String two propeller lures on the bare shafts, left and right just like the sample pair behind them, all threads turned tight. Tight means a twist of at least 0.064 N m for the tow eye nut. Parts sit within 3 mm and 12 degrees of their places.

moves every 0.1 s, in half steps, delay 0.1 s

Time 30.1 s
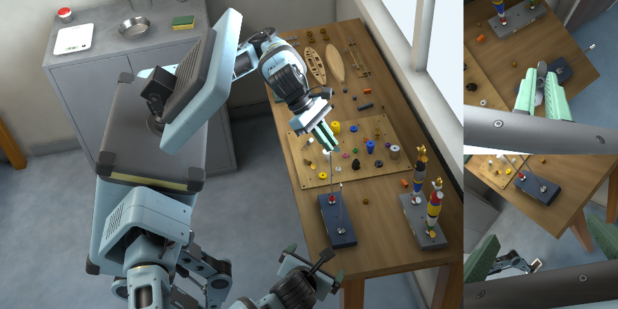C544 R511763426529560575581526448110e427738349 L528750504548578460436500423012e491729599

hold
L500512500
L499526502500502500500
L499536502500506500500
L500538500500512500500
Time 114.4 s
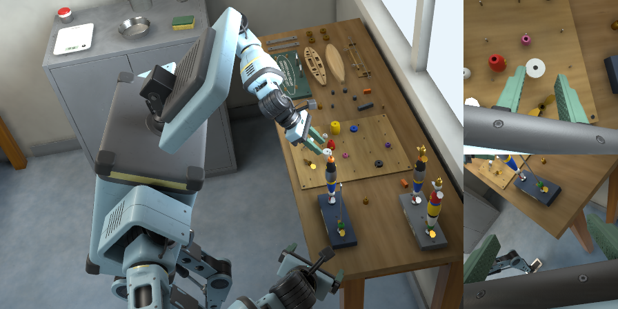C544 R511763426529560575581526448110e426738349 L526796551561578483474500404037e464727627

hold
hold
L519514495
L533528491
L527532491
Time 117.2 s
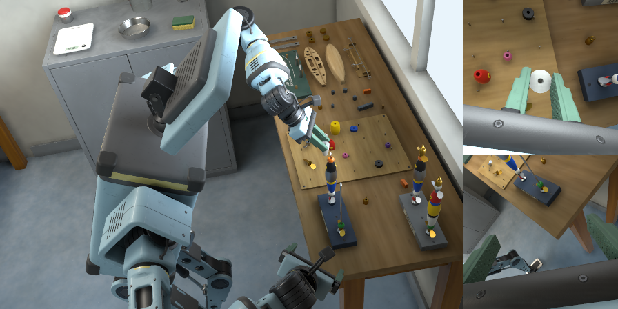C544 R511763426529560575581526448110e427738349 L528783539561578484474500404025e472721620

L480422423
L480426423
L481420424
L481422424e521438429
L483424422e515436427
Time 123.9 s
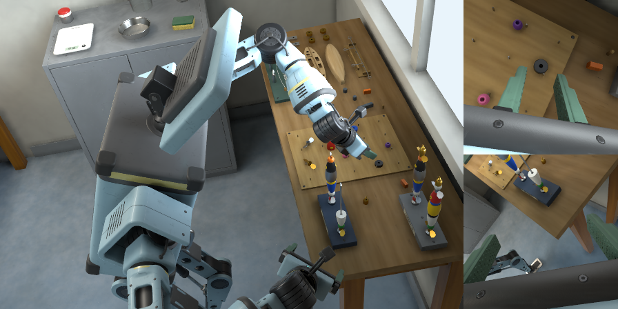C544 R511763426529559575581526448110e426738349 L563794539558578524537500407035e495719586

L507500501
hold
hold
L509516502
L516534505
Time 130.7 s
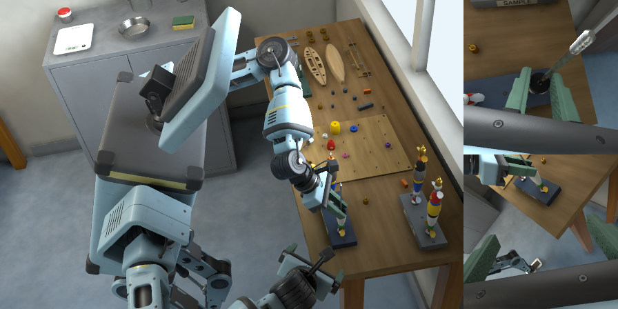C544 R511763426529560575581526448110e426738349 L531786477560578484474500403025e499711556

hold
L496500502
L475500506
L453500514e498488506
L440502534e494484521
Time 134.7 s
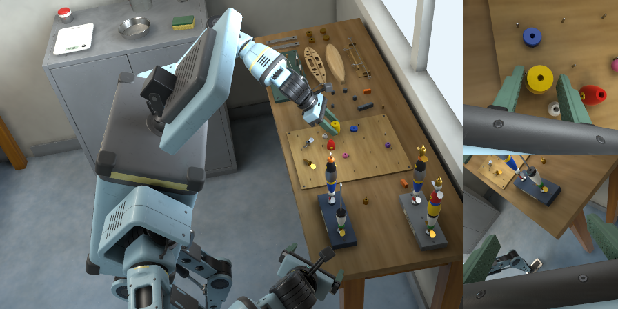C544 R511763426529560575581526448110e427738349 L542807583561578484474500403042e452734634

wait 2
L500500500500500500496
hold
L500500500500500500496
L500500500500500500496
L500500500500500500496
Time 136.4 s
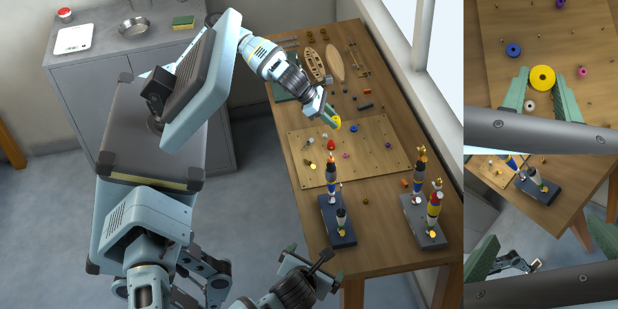C544 R511763426529560575581526448110e427738349 L541792573561578484474500403030e453730634

L496436418e548460472
L496434418e546462468
L494436418e547462466
L494432418e548454456
L494440418e549452452
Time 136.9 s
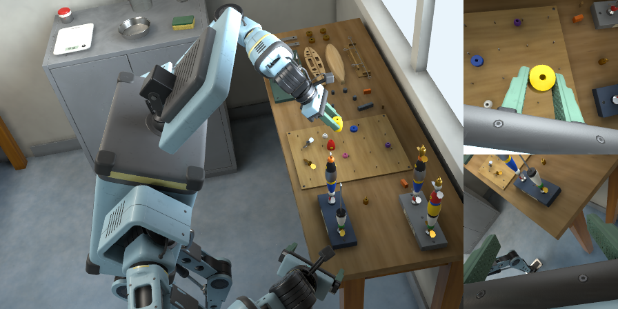C544 R511763426529560575581526448110e426738349 L539774551561578484474500403030e464721626

L496432418
L496432418
L494438418
L495438417e537452437
L495442414498500499500e534450432
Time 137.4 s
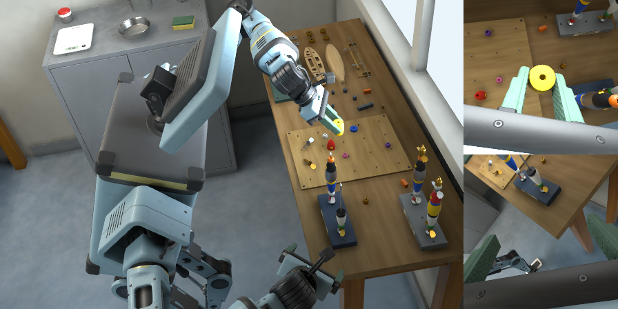C544 R511763426529560575581526448110e427738349 L536757529560578484474500403030e476708612

L493450410e533456427
L492462404e535462418
L493478400e535470411
L494488398e532474405
L493500397
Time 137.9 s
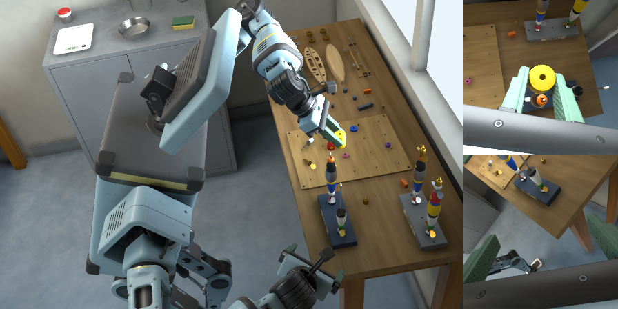C544 R511763426529560575581526448110e427738349 L534747504560578484474500403030e485697591

L493504400
L494510405
L494508421
L494506444e505494443
L498502468e501494467
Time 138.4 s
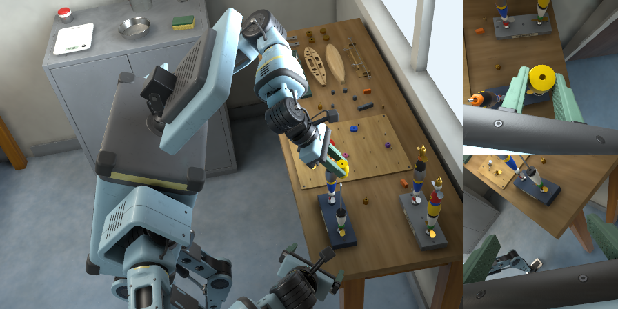C544 R511763426529560575581526448110e427738349 L532748480560578484474500403030e492696566

L500500487
hold
hold
hold
L494512501
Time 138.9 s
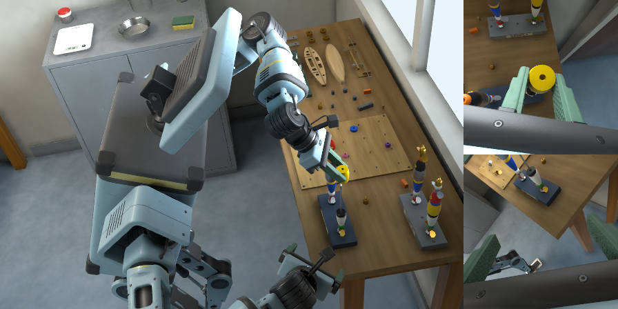C544 R511763426529560575581526448110e427738349 L531748477560578483474500403030e492695562

L490524503501500498500
L493534502
L499542502
L500564500
L500584500e517536491
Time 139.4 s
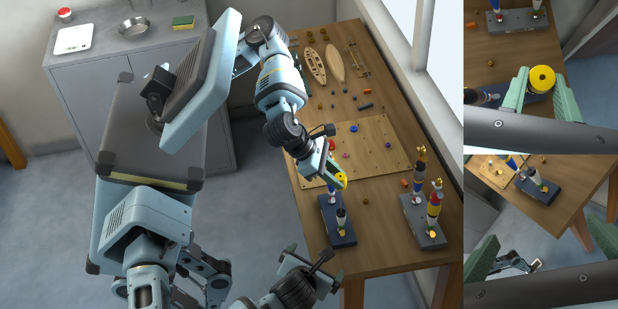C544 R511763426529560575581526448110e427738349 L530757477561578484474500403030e493698562

L500592500e517538488
L500588500e518544487
L500570500e516540490
L500548500e509524492
L499526502
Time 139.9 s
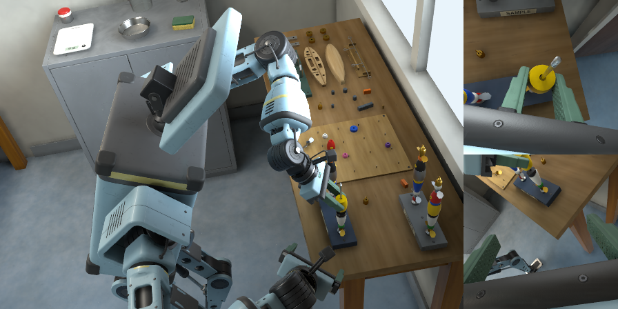C544 R511763426529560575581526448110e426738349 L530778477561578484474500403030e498708558

hold
hold
L500500500
L500500500500500500510
L500500500500500500509
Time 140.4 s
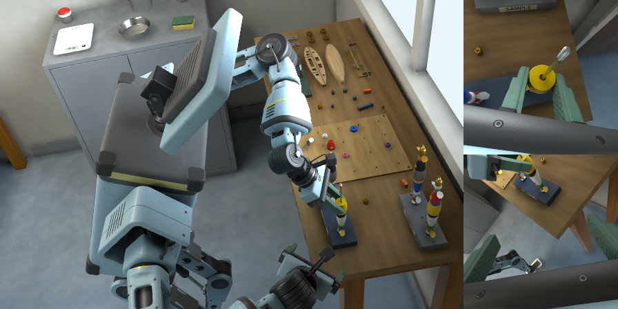C544 R511763426529560575581526448110e427738349 L530780477561578484474500403032e498710558

hold
hold
L494500501
L474500507
L452500515
L439502535
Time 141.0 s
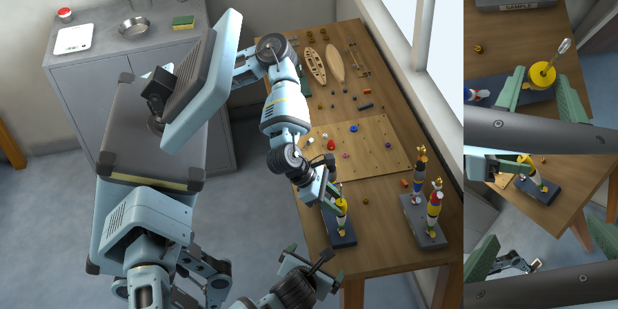C544 R511763426529560575581526448110e427738349 L528781478561578484474500403039e498709558

L438506558500496500500e493486541
L454510581500494500500e491492559
L471514597500494500500e486494578
L492518606500492503500
L509514607502492501500
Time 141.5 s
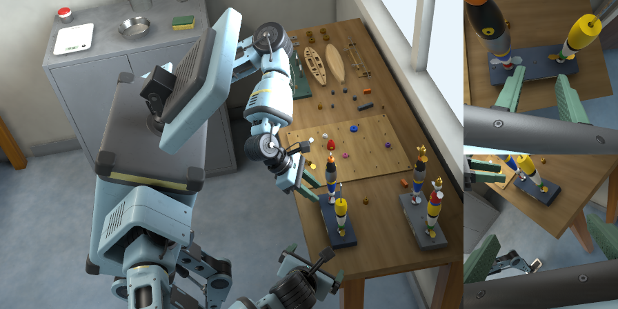C544 R511763426529559575581526448110e427738349 L515783495562577485477500403039e496708571

L526514602502492501500e470512596
L537516598500492500500e464512594
L542516598500492500500e458512592
L542516598502494501500e454514583
L542514598502494501500
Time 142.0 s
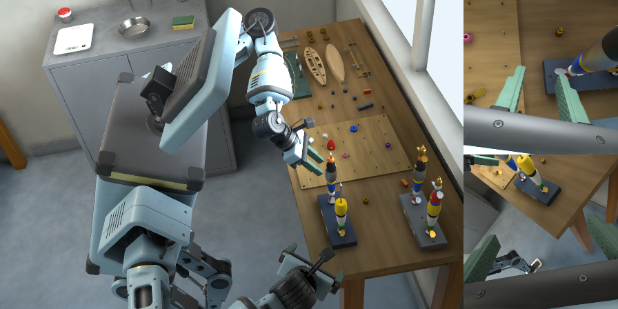C544 R511763426529559575581526448110e426738349 L523786523562578490484500401039e488711598

L544514599500492500500e448538581
L545516597500492500500e446544574
L544514596500492500500e446548564
Re500500500 L544512596500492500500e448538553
L542516598500492500500e451526545
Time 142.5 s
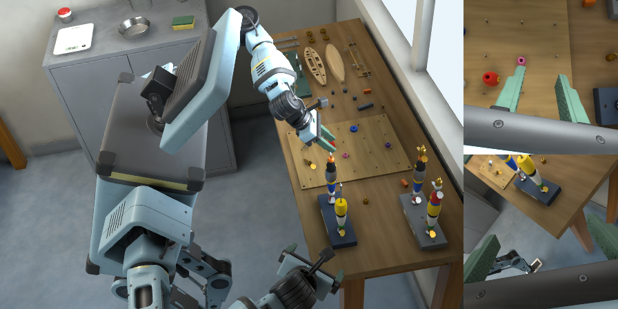C544 R511763426529559575581526448110e426738349 L535790548562578494491500400039e474720618

L541520596500494500500e453530539
L544506596501494498500e457526532
L540512594500492500500
L536518583500492500500
L529510564
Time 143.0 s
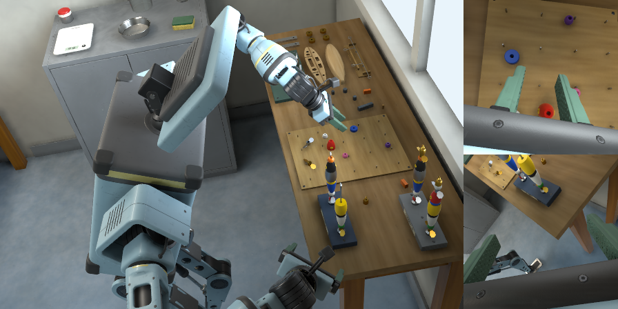C544 R510763426529560575581526448110e426738349 L547794574563578498497500400039e463727628

L519504543500498500500
L510502523500498500500
hold
hold
hold
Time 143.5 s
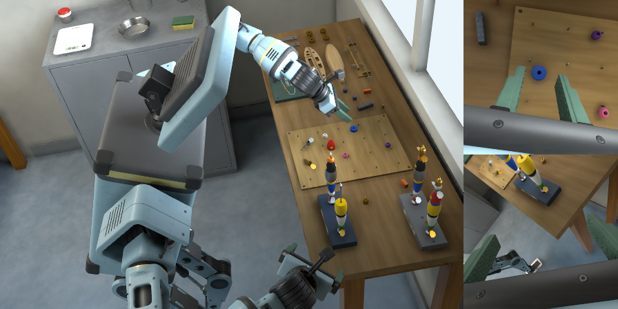C544 R511763426529560575581526448110e426738349 L552795584563578500500500400039e460728630

L511514499500500500496
L521528496
L524538496
L521540496
L514538498
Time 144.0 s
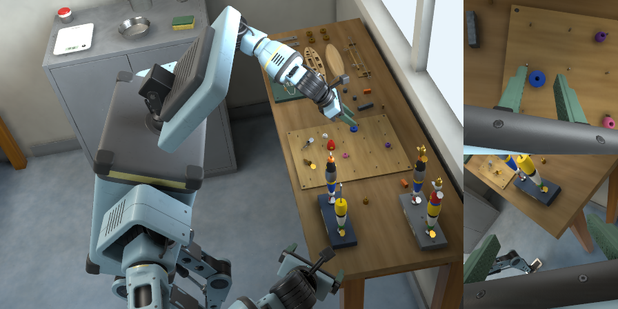C544 R511763426529560575581526448110e426738349 L556801583563578500500500400035e464730628

L507534501
L504526501
L500520500
L500510500
hold
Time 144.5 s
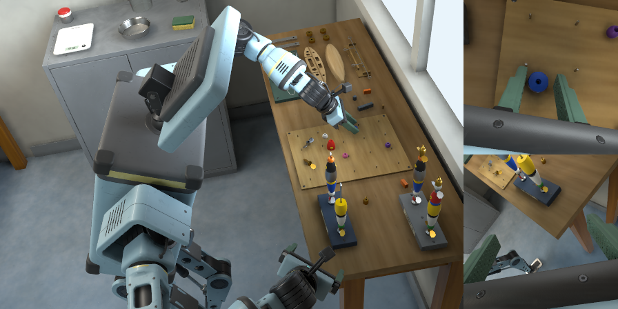C544 R511763426529560575581526448110e426738349 L558809583563578500500500400035e467734625

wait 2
L498500499500500500496
hold
L500500500500500500496
L502500501500500500496
hold
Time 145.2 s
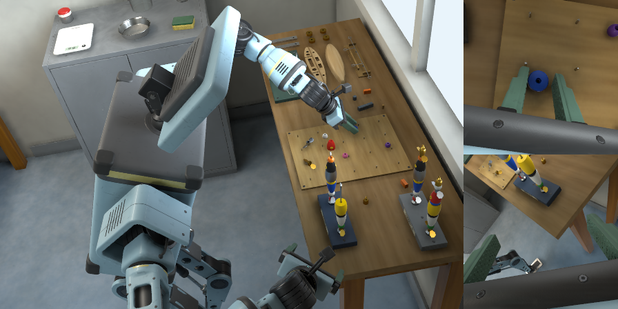C544 R511763426529560575581526448110e426738349 L558809583563578500500500400030e467734625

L500500500500500500496
hold
L500500500500500500496
L500486497
L498462496e496478502
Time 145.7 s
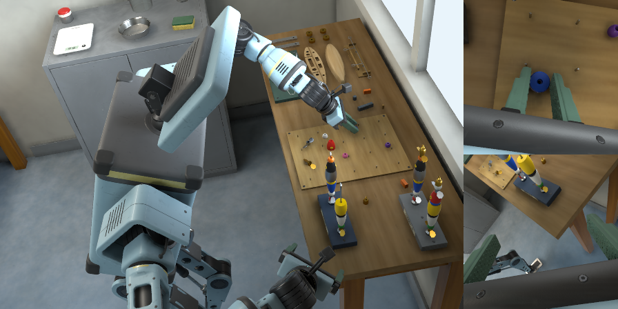C544 R511763426529560575581526448110e426738349 L558809583563578500500500400025e467734625

L496444479501502498500
L489440450502504501500
L483442425502506501500
L484440411500506500500e522468482
L481442405500506500500
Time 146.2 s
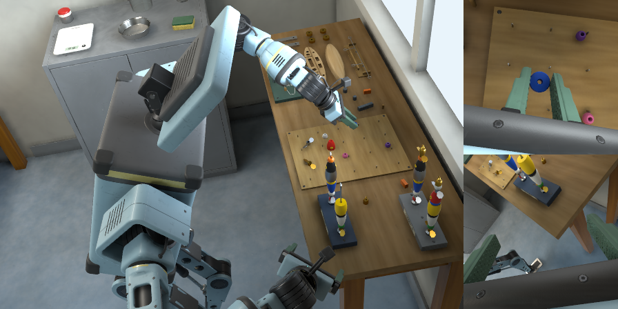C544 R511763426529560575581526448110e426738349 L555796574563578499497501400025e468728625

L481442405500506500500
L479442404500506500500
L479442404500508500500e536462457
L481442405500508500500e536460455
L481442405500506500500e536460452
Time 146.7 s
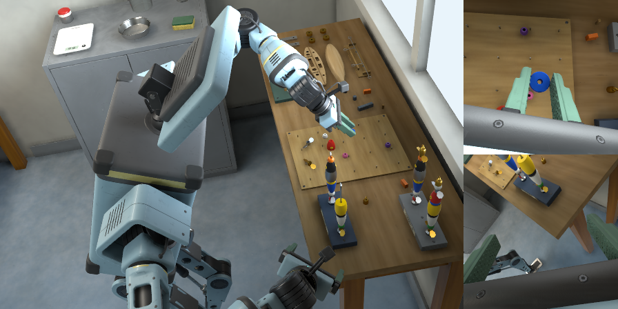C544 R511763426529560575581526448110e426737349 L549780549563578495491501400025e477720616

L480448407499506502500e536462449
L481438405498508499500e532458441
L478440406500508500500e529460441
L480444407500506500500e528464436
L479446404500506500500e526462429
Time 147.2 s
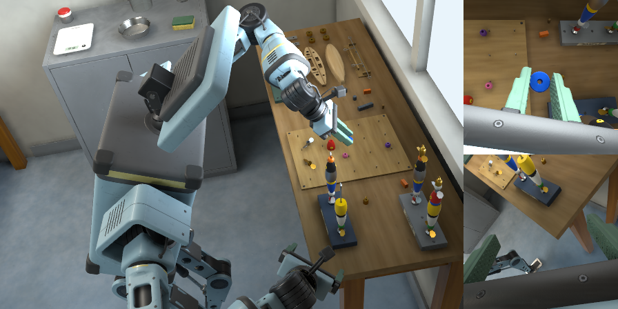C544 R511763426529560575581526448110e426737349 L543764523562578491485501401025e485709601

L479452401500508500500e524466425
L479454399498508499500e521466419
L478472396499506502500e522476415
L477478394500508500500e518480410
L477488397500508500500e515488410
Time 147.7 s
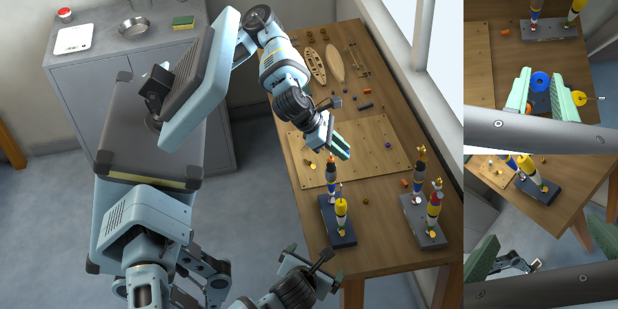C544 R511763426529560575581526448110e426738349 L536753497561578487479500402025e491700580

L481496415498506499500e510492423
L486498438498504499500e507498447
L493500464
L497500485
L500500497
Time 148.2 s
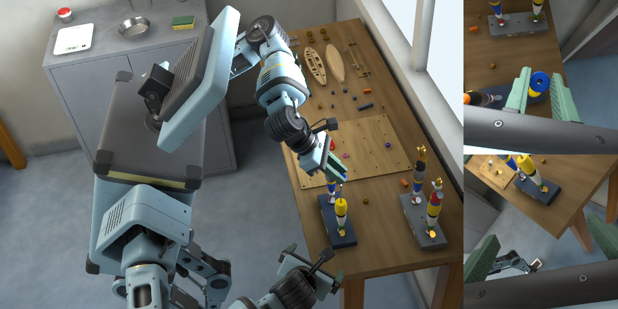C544 R511763426529560575581526448110e426737349 L531751477561578484474500403025e494698562

hold
hold
hold
L499512502
L498526503
L498538503
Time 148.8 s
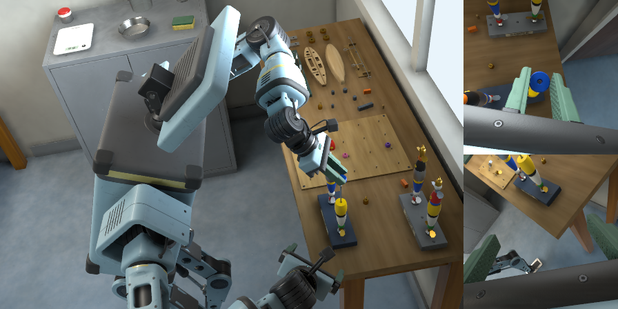C544 R511763426529559575581526448110e426737349 L531752477561578484474500403025e494699562

L499546502
L500564500e512528492
L500576500e513532490
L500566500
L500544500
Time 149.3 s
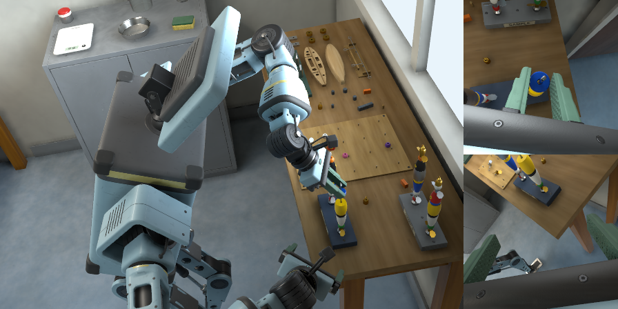C544 R511763426529560575581526448110e427738349 L531767477561578484474500403025e497705561

L500524500
hold
hold
hold
L500498500500500500512
hold
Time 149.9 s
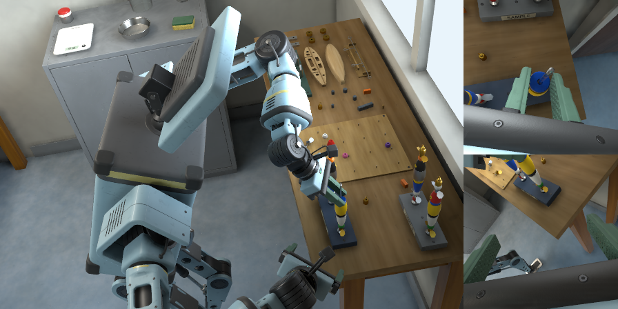C544 R511763426529560575581526448110e426738349 L531773477561578484474500403025e498709560

L500500500
hold
L486500504
L461500510
L444498525500504500500e494484521
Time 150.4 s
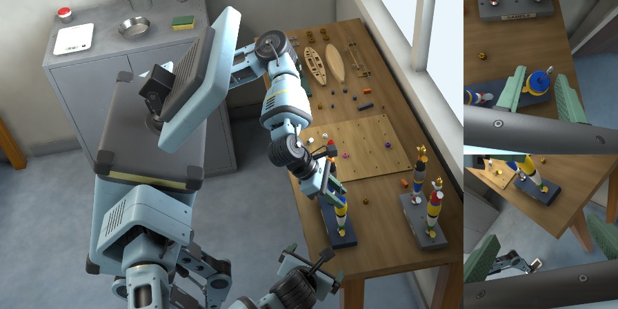C544 R511763426529560575581526448110e426738349 L530773477561578484474500403037e498709560

L435496543500508500500
L442494566500516500500
L458494584500522500500
L475498598500526503500e462500628
L489508601500528503500e450510637
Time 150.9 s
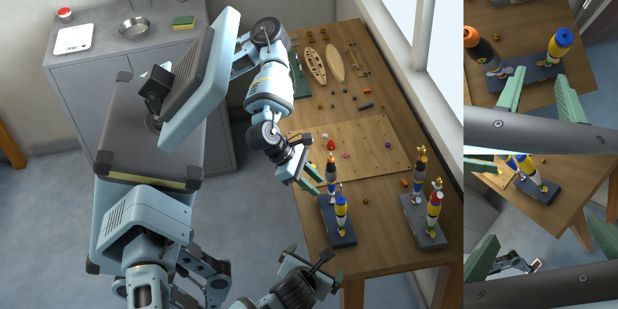C544 R511763426529559575581526448110e426738349 L516772491559577477464500407037e495706576

L501518598502530501500e441524632
L515528596500530500500e431534624
L524532596500528500500
L526532592500526500500
L526534592502526501500
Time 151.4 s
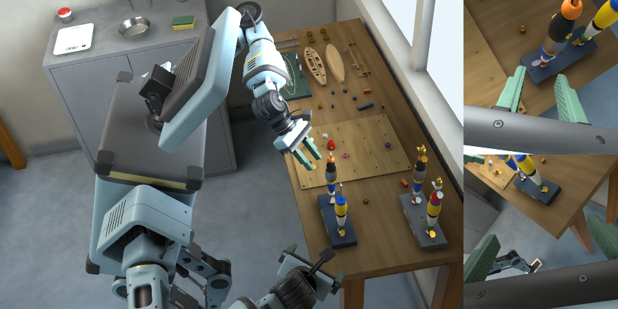C544 R511763426529559575581526448110e426738349 L518777517551578462440500420037e479712611

L525536594502528501500e429524566
L524534591500528500500e435518553
L524530586500526500500
L522532581502526501500e457534532
L522530581501526498500e459552529
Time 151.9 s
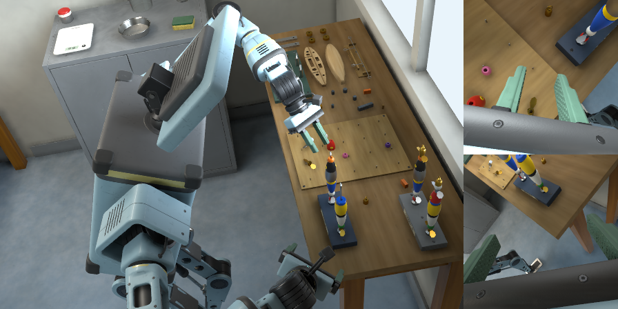C544 R511763426529560575581526448110e426737349 L525786542540578451423500437037e461719628

L519532585502526501500e467554522
L521528583500526500500
L520528577500524500500
L514528560500520500500
L512514540501514498500
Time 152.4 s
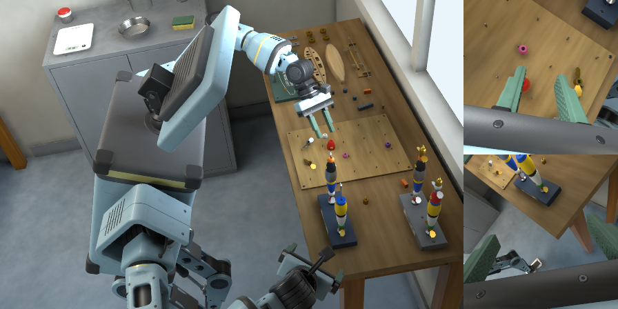C544 R511763426529560575581526448110e426738349 L531793564528578443410499455037e453730634

L505506519
L501502506
hold
hold
L507520488
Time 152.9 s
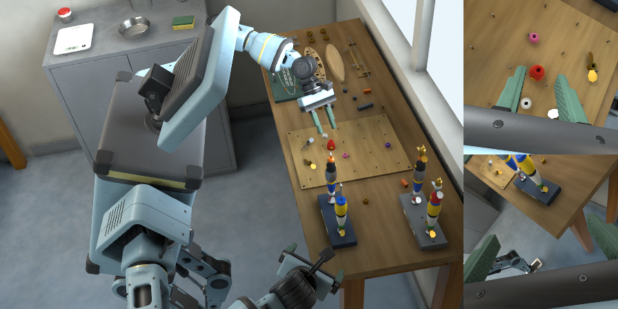C544 R511763426529560575581526448110e426738349 L533795569525578442408500461037e453732634

L513540474
L513550474
L508546483e526508487
L503540492
L501530498
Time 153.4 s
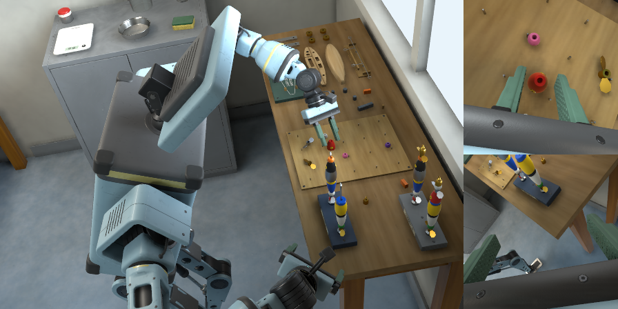C544 R511763426529560575581526448110e426738349 L535806564525578442408500461037e459734631

L500518500
hold
hold
hold
L500500500500500500496
hold
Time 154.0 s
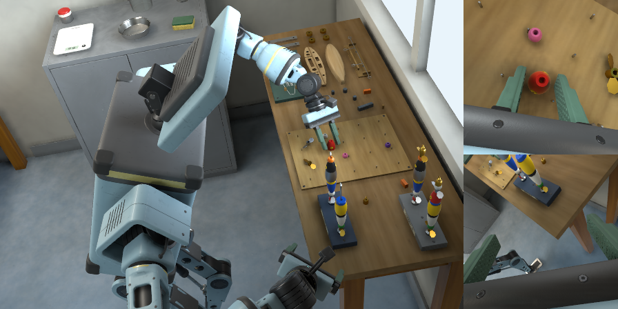C544 R511763426529560575581526448110e426738349 L536809564525578442408500461037e460736630

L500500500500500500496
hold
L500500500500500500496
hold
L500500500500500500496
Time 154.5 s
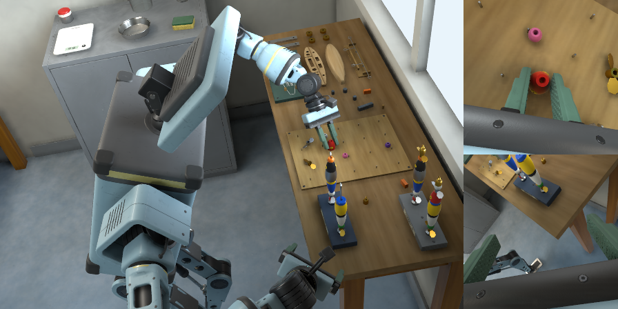C544 R511763426529560575581526448110e426738349 L536809564525578442408500461025e460736630

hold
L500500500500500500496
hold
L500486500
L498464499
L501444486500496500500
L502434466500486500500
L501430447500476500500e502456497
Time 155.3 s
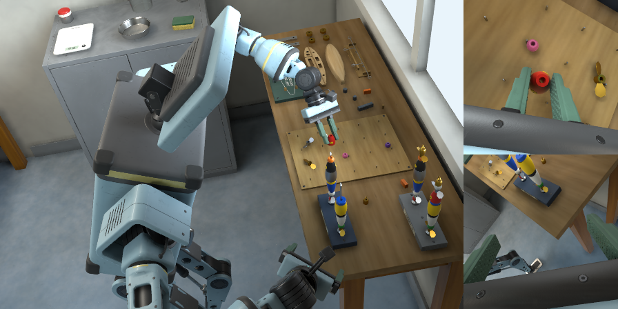C544 R511763426529560575581526448110e426738349 L536800562526578443409500459025e459733631

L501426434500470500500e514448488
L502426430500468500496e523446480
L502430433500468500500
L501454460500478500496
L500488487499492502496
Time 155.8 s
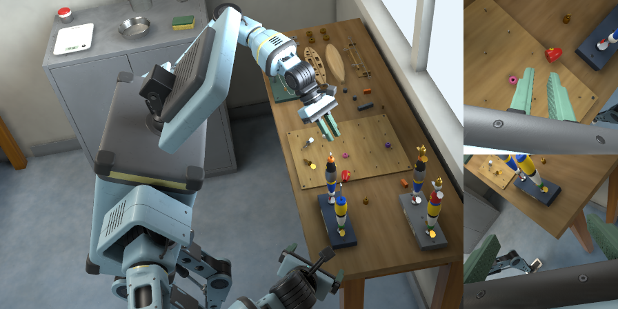C544 R511763426529559575581526448110e427738349 L535782545541578452423501436017e462720627

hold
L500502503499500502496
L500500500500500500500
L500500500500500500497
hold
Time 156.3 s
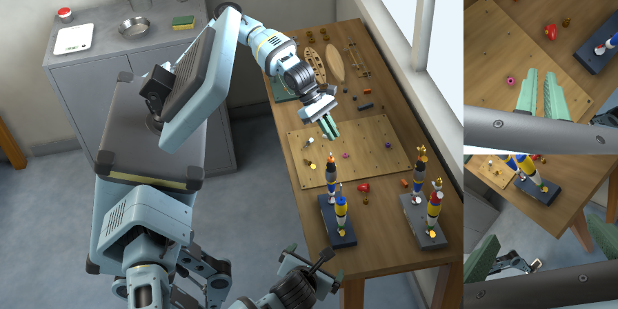C544 R511763426529559575581526448110e427738349 L535781545541578453424500435004e463719627

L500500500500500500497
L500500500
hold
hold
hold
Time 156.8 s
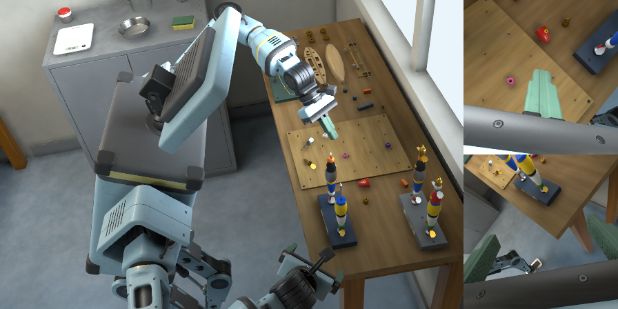C544 R511763426529560575581526448110e427738349 L535781545541578452424500435000e463719627

hold
hold
L508504493503494505540
L514508486506486512500
L522510479508478516500
L527512476509474517500
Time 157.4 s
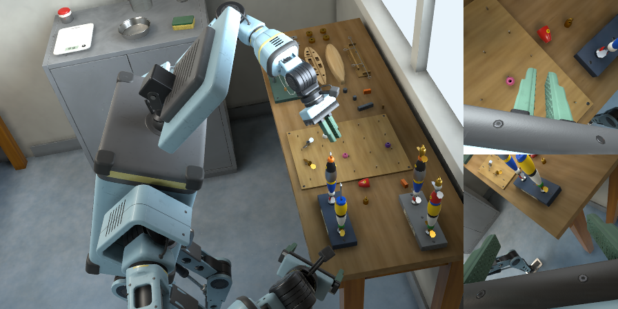C544 R510763426529560575581526448110e426738349 L537782544539581456427498432020e467718624

L527514473509474520500
L526516474511474522500
L528514474511474522500e555476431
L527514473511474522500e551484433
L527512473509472520500e545488434
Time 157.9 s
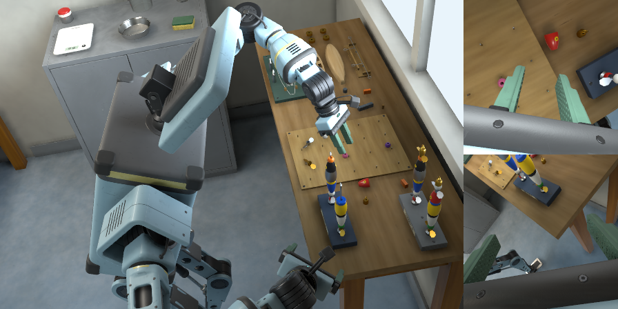C544 R511763426529560575581526448110e427738349 L544786537531591473446493416040e481712609

L526514474509472520500e545496434
L526512474511474522500
L525514472511474522500
L525512472511474519500
L522512472511474519500
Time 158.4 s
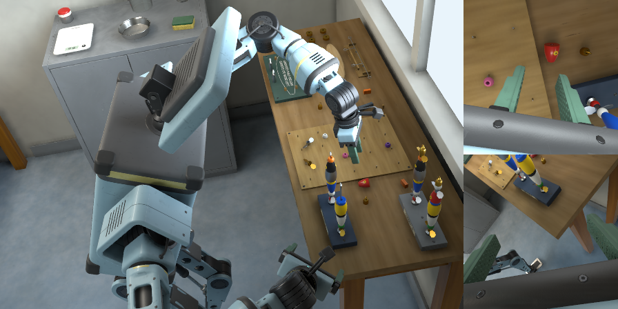C544 R511763426529560575581526448110e427738349 L550790529517598488470494405040e492712590

L521510473511474519500
L520510475509478517500
L515508481506482512500
L512506489504488508500
L507502495502494504500
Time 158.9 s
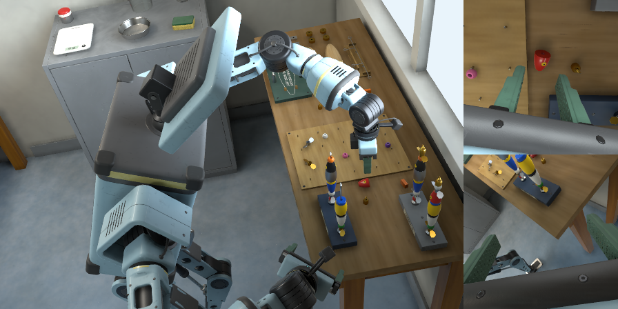C544 R511763426529560575581526448110e427738349 L556793522502600499492499400040e499717572

hold
hold
hold
L499522502500502500500
L497544500500504500500e505516494
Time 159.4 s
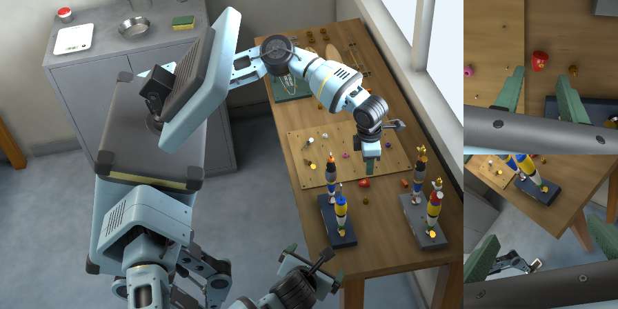C544 R511763426529559575581526448110e427738349 L556793521500600500494500400040e500718570

L497556500500506500500
L498554499500506500500
L497552500500504500500
L497542500
L499532502
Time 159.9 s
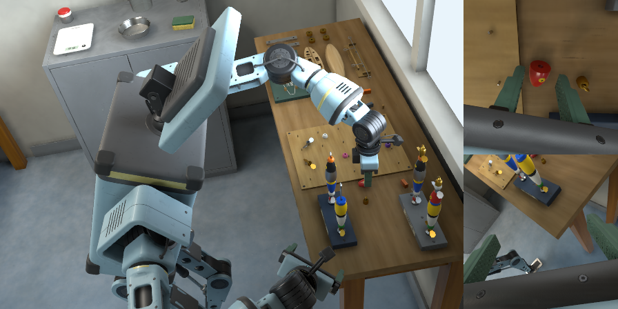C544 R511763426529560575581526448110e427738349 L556807521500600500490500400040e501725569

L500524500
L501514498
hold
hold
hold
L499500502500500500495
